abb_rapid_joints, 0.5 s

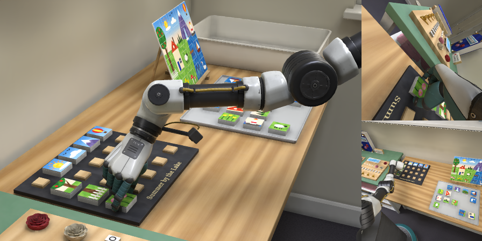R joints 50 -4 38 29 -61 -81, 659 -108 27, 26 -10 -96, 34 94 0, 31, tips 15 15 124, 15 78 125, 6 45 63, -10 43 56, -22 42 51. Torso joints 399. Base. Camera 534 912 686, 0 -91 -42, -100 -2 3
MoveAbsJ [50.0,-4.2,37.7,29.1,-61.3,-81.0], vmax, fine, tool0;
g_MoveTo 31.1;
Set_thumb [15.4,15.2,124.4];
Set_index [15.0,77.6,125.5];
Set_middle [6.4,45.0,63.0];
Set_ring [-10.2,43.2,55.9];
Set_little [-22.0,42.1,50.9];
Set_torso [399.5];
Set_base [0.0,0.0,0.0];

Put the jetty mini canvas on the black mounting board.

MoveAbsJ [50.0,-4.2,37.5,29.1,-61.1,-81.1], vmax, fine, tool0;
g_MoveTo 36.3;
Set_thumb [15.4,11.2,124.4];
Set_index [15.0,81.6,125.5];
Set_middle [6.4,43.0,70.0];
Set_ring [-10.2,43.2,59.9];
Set_little [-21.0,40.1,55.9];
Set_base [0.0,0.1,0.0];
